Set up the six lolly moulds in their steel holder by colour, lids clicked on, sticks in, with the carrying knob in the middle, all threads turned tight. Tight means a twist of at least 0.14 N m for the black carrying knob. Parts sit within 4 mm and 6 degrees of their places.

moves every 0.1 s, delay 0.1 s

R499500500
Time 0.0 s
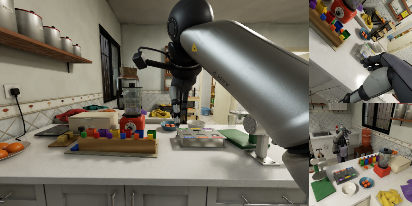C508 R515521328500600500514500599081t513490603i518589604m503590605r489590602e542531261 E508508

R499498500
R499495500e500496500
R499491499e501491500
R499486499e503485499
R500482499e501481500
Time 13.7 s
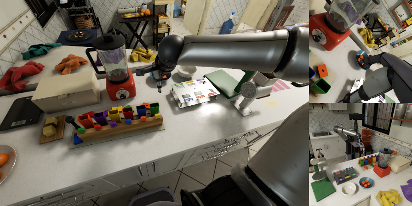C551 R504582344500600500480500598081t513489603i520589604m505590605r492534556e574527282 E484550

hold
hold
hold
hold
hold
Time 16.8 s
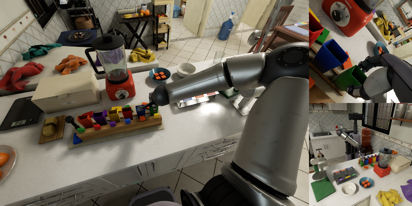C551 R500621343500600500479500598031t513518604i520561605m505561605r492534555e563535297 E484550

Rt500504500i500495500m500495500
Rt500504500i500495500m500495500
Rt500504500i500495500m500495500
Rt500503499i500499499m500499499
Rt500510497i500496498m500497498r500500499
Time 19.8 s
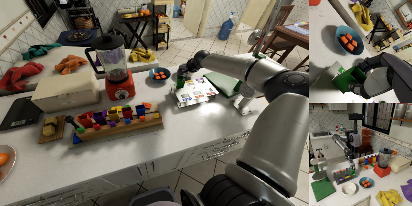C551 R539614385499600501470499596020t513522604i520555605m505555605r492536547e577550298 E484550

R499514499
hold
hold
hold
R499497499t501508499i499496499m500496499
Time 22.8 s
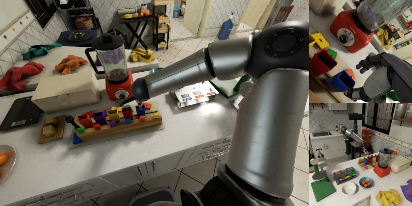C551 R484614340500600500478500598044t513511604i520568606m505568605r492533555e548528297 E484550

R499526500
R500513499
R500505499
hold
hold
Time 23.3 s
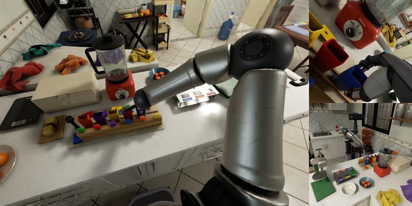C551 R484621340500600500478500597044t513511604i520568606m505568605r492533555e546530299 E484550

hold
R499499499t500505500i500495500m500495500
hold
Rt500505500i500495500m500495500
Rt500504500i500494500m500495500
Rt500504500i500494500m500495500
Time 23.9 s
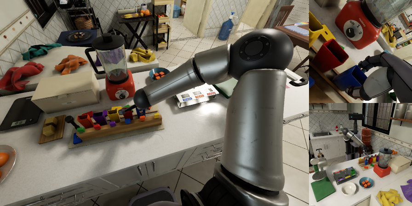C551 R484621340500600500478500597035t513516604i520563606m505563605r492533555e546530299 E484550

Rt500504500i500494500m500495500
Rt500504500i500494500m500495500
Rt500504500i500494500m500495500
Rt500504500i500494500m500495500
Rt499500500i500499500m500494500
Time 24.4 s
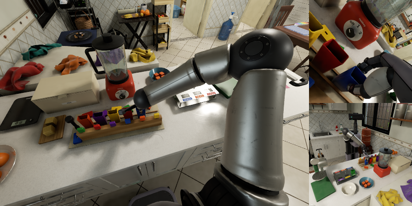C551 R484621340500600500478500597022t513520605i520554606m505555606r492533555e546530299 E484550

Rt500504499i499496499m500498499
Rt501511497i499494498m500497498r500501499
Rt502519495i499491497m500495497r500500497
Rt502519495i499491497m500493497
R501487500t501519495i498490497m499492497r500500498
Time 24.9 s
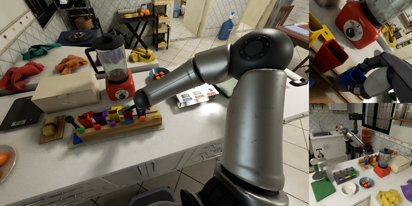C551 R484621340500600500478500597020t513521604i520553606m506554605r492534553e546530299 E484550

R503466501r500500498e515488486
R511450504r500500498e527484479
R524447509500499500500t502518495r500500498
R537457515
R547471520500498500500r500500498
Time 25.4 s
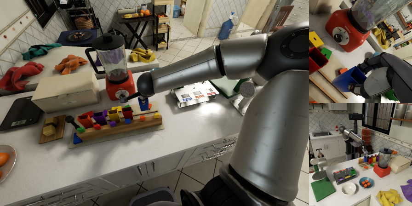C551 R490605342500600500477500597020t512521604i520553606m505554605r492534550e555526293 E484550

R553484524e548514486
R556495525500498500500e547521489
R557502526500498499500r500501498e543525490
R557507525500498499500
R557508525500498499500
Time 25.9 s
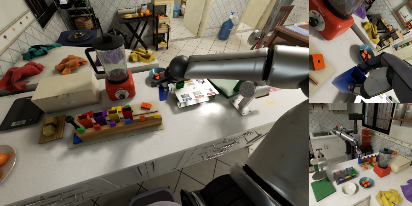C551 R514600353499600500474500597020t512521604i520553606m505554605r492534548e575532286 E484550

R556509525
R556509525501498500500r500501500
R557509525501498499500e524529494
R546507520e518525496
R527504511500499499500e510515498
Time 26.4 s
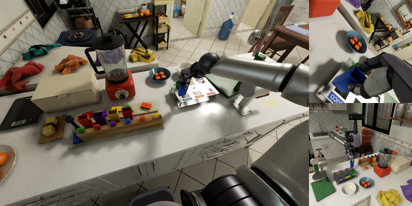C551 R540604365499600500472500596020t512521604i520553606m505554605r492536547e588544283 E484550

hold
hold
hold
R499499500
hold
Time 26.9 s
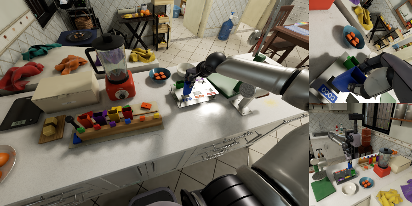C551 R544605367500600500471500596020t512521604i520553606m505554605r492536547e591548282 E484550

R499504501500501500500
R498514502498502501500
R498525502497502502500
R498534502
R499534500
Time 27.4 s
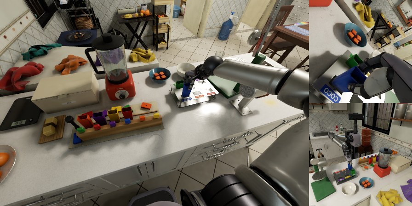C551 R544611368498600498473502596020t512521604i520553606m505554605r492536547e590548284 E484550

R499529499
R499519499
hold
hold
hold
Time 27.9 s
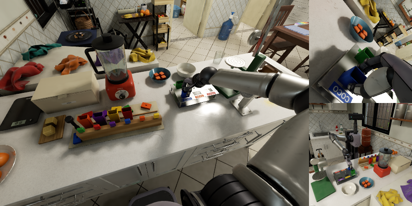C551 R544621368498600497473502596020t512521604i520553606m505554605r492536547e588550287 E484550

R499498499t501514497i499492498m500494498
R499496499t500505499i500497499m500498499
R499494499t500499500i500501500m500501500
R499490499t500498500i500502500m500502500
R497473498t500497500i500504500m500503500e504496493
R491456496t500496500i500504500m500504500e503491490
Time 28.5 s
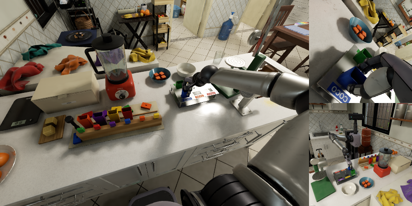C551 R544619368498600497473502596024t512519605i520555606m505556605r492536547e588549287 E484550

R476456489501501499500t500490500i500513500m500511500r500499504e496483493
R459469482t501493500m500510500r500498505e487477499
R446486477i500508499r500498506e479474505
R440496476500501500500r500499505e472474510
R439502475500501500500e467475513
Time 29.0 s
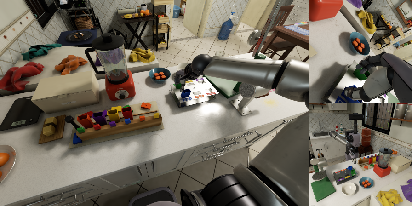C551 R526605360499600498474501597044t513511605i520567605m505567605r492533553e582539286 E484550

R440504475501502500500e463476514
R440504474e460479514
R439504474501501500500e456481514
R439504474500501500500e453484514
R439504474500501500500e450486513
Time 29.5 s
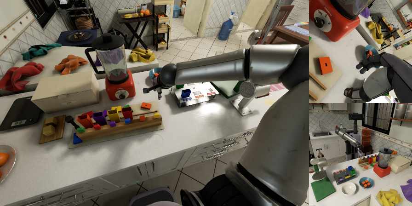C551 R502607350500600500476500597044t513511605i520568605m505567605r492534555e568531291 E484550

R439503474500501500500e449489510
R439503474501501500500e447493508
R439503474501501500500e446496506
R442503476501501500500e448498504
R460502483500501500500
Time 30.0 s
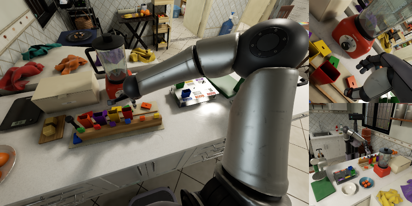C551 R475609339500600500478500598044t513511605i520568605m505567605r492534555e545526295 E484550

R480501491
hold
hold
hold
hold
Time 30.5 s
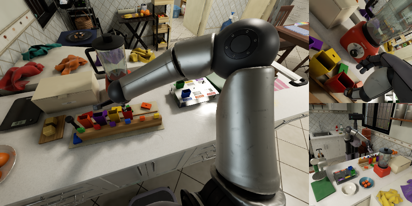C551 R468609336500600500479500598044t513511605i520568605m505567605r492534555e535526296 E484550

hold
R501516499
R501532499500499500500
R501536499
R499526500
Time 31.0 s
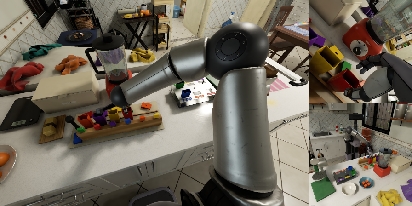C551 R468616336500600500478500598044t513511605i520568605m505567605r492534555e534527297 E484550

R500513500
R500505499
hold
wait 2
Rt500506500i500495500m500495500
hold
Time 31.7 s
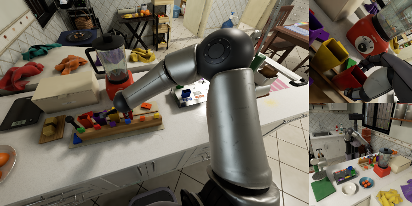C551 R468621336500600500478500597044t513511605i520568605m505567605r492534555e531530299 E484550

Rm500495500
Rt500505500i500495500m500495500
Rt500504500i500495500m500495500
Rt500504500m500495500
Rt500505500i500496500m500495500
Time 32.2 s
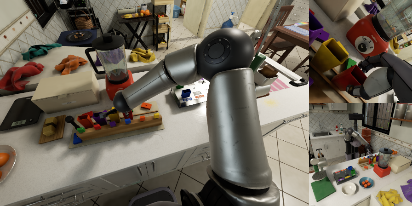C551 R468621336500600500478500597030t513518605i520560605m505560605r492534555e531530299 E484550

Rt499505500i500496500m500495500
Rt499505500i500496500m500495500
Rt499500500i500495500m501500500
Rt500505499i500499500m500498499
Rt501512497i499497499m500495498r500501498
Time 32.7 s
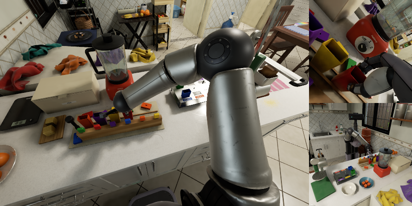C551 R468621336500600500478500597022t513521605i520556605m505555606r492534555e531530299 E484550

Rt502519494i499495498m500491496r500500497
Rt502519494i499493497
R500487499i499491497m499490496r500500498e508496498
R502465500r500500498e517488490
R509447503i499491498r500500498e528481484
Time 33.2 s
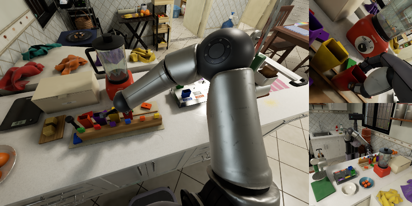C551 R468621336500600500478500597020t513523604i520556605m506555605r492534552e532530299 E484550

R519441505r500500498e537481481
R530446509500499500500e545487483
R541457514r500501498e550494485
R550469518e553502488
R556481521500499500500e554509489
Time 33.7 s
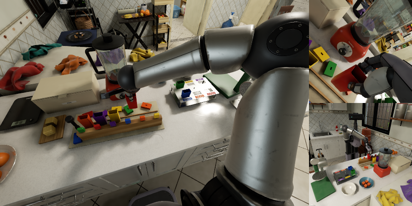C551 R480596341500600500477500597020t513523604i520556605m504555605r492534549e554523291 E484550

R559491522r500501498e552515490
R560498522500499499500e550519490
R560501522500499499500
R560503522
R560503522500499500500
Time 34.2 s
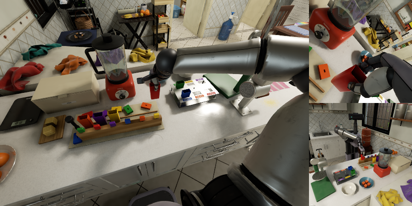C551 R504593350500600500475500597020t513523604i520556605m504555605r492536547e572530287 E484550

R559503521e537529488
R559503521500499499500e534531488
R560504522500499499500
R560503522
R560503522501499499500
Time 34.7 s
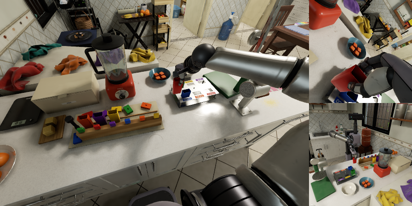C551 R532595360500600500474500597020t513523604i520556605m504555605r492536547e588543282 E484550

R560503522
R560503522500499499500
R560505522500499499500e508520500
R559507522
R556514521500499500500
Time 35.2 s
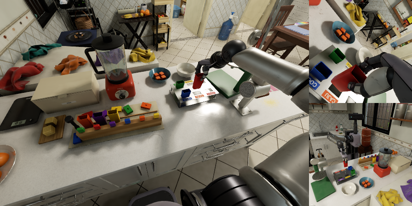C551 R559596370500600500472500596020t513523604i520556605m504555605r492536547e595553279 E484550

R551523519
R539524514501499499500
R521515507
R507505502
hold
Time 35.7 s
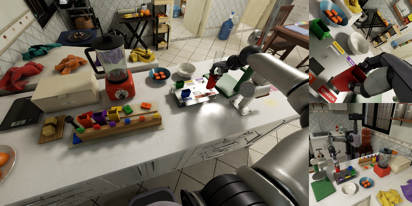C551 R580605378500600500471500596020t513523604i520556605m504555605r492536547e595558282 E484550

hold
hold
R498509500500498500500
R498520500500496501500
R498531499
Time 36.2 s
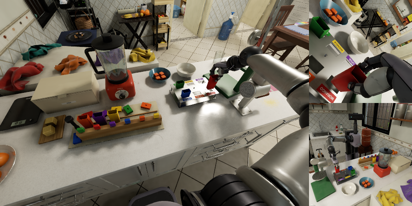C551 R580606378500600501470500596020t513523604i520556605m504555605r492536547e595558282 E484550

R499535499t500517495r500501500
R499532499
R499524499
R499514499
hold
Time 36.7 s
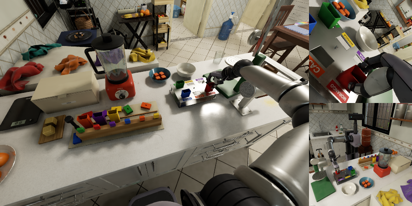C551 R580620378500600500468499595020t512523605i520555605m504555605r492536547e594562284 E484550

hold
hold
hold
R499498499t501509498i499496499m500495499
R499496499t499500500i500500501m500499500
R499494499t500499500i500502500m500501500
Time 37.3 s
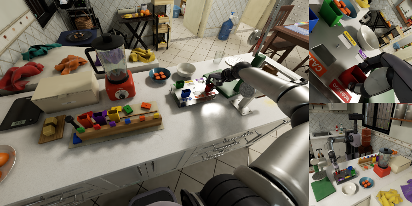C551 R580621378500600500468499595020t512523605i520556605m504555606r492536547e595562284 E484550

R499490499t500497500i500503500m500503500
R497472498t500497499i500504499m500504499
R493453497t500492500i500508500m500508500r500499502
R482443493t500491500i500509500m500510500r500499504e502487492
R470446488r500499504e502487491
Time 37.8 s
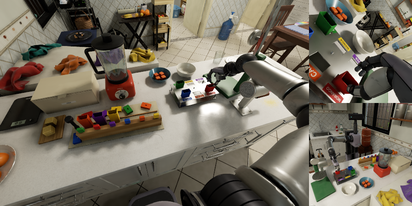C551 R579610378499600501468499595033t512516605i520562605m505562605r492536548e595560283 E484550

R456458484m501504500r500499505e502489491
R447472481500501500500r500499504
R441485479500502500500r500499504
R439494477t501500500
R438500477500501500500
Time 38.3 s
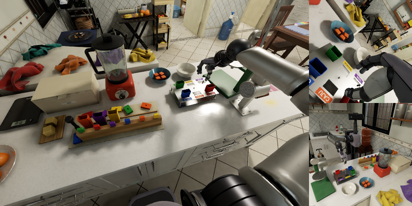C551 R558596370500600501469499595044t512511605i520567605m505567606r492534554e595554279 E484550

R438504477500501500500
R438505477e483477509
R437506477499502500500e478476512
R437505477
R437506477500502501500
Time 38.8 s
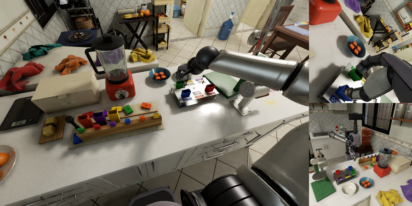C551 R530597360501600501471500596044t513511605i520567605m506567606r492534555e589544282 E484550

R438506477
R438506477500501501500e461477516
R438506477499501500500e457479517
R438505477499502500500e453482517
R438505477e450483515
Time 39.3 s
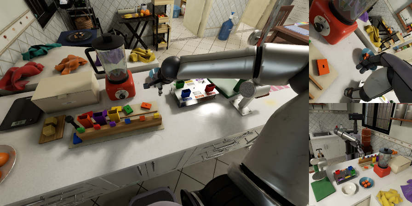C551 R502600350501600500473500596044t513511605i520567605m506567606r492534555e572532289 E484550

R438506477e448487513
R437506477500501501500e446490510
R438506477500502501500e444493508
R438506477e443497506
R438507477e443501504
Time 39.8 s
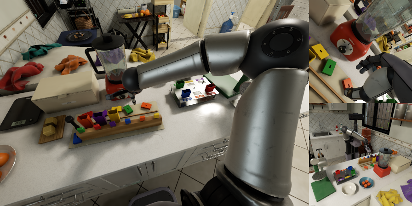C551 R472603339500600500476500597044t513511605i520567605m506567606r492534555e542525295 E484550

R440512477500501500500e444506503
R447517479e447510502
R464515486
hold
hold
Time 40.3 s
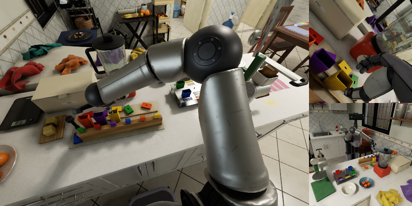C551 R453609332501600500477500597044t513511605i520567605m506567606r492534555e524528296 E484550

R501499499
hold
hold
hold
R500517501500501500500
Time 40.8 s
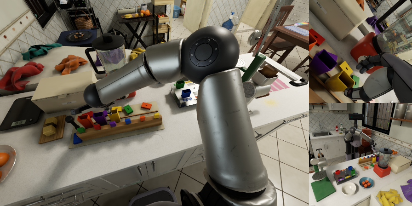C551 R452609332500600500477500597044t513511605i520567605m506567606r492534555e523528296 E484550

R500532503
R500536502500501500500
R499526501e491512507
R499514499
hold
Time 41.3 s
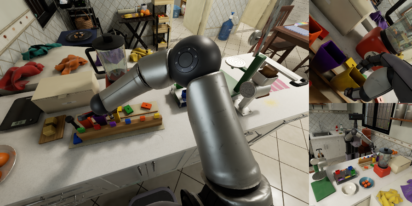C551 R452620332500600500478500598044t513511605i520567605m506567606r492534555e519532298 E484550

hold
hold
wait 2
R501499500
hold
hold
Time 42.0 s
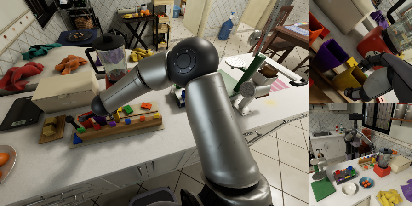C551 R452621333500600500478500598044t513511605i520567605m506567606r492534555e518533299 E484550

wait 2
Rt500505500i500495500m500494500
hold
Rt500505500i500495500
Rt500505500i500495500m500494500
Rt500504500i500495500m500494500
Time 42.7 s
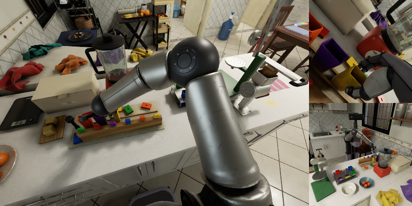C551 R452621333500600500478500598035t513515605i520563605m505562606r492534555e518533299 E484550

Rt500505500i500495500m500494500
Rt500505500i500495500m500494500
Rt500505500i500495500m500494500
Rt500501500i500495500m500499500
hold
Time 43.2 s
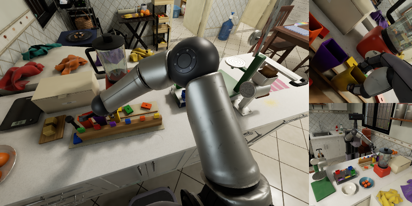C551 R452621333500600500478500598022t513520605i520556606m506555606r492534555e518533299 E484550

R500500499t500508498i500497499m500495498
Rt501516496i499495498m499492497r500500498
Rt502521494i499493497m499490496
Rt502519494r500500498
R501487499i499492498m500490496r500500498
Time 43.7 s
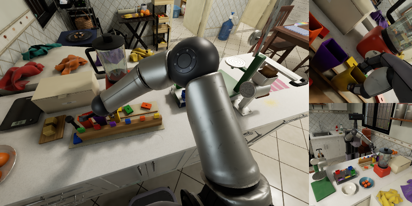C551 R452621333500600500478500598020t513521605i520554605m505554606r492534554e518533299 E484550

R503465500t501518495r500500498
R511451505r500500498
R525452512e539482494
R540465520r500500498e548489498
R550479527500499500500e552496501
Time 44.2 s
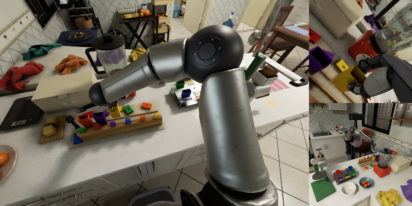C551 R456608335500600500478500598020t513522605i520554605m506554606r492534551e527527296 E484550

R556489530e552501501
R556492531r500501498e552504500
R557493531500499500500e550507498
R556493531e548510496
R557494530500499500500e546513495
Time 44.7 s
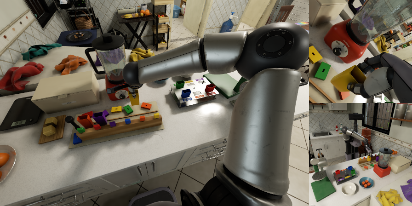C551 R480601348500600500477500597020t513522605i520554605m506554606r492535549e550528296 E484550

R557494530501499499500r500501499e543515494
R557493530501499499500
R556493531500499499500
R556493531500499500500
R556493531500499500500e530521495
